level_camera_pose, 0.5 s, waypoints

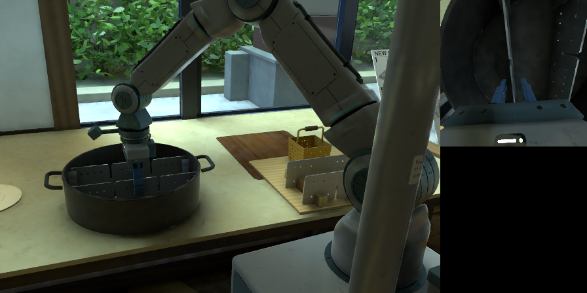R -187 471 897, 0 100 0, -32 0 95, 30. Camera 535, 1 37 93, 100 -2 0
R453618474500600500468500595030

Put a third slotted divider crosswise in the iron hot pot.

R454613474500600500468500595030
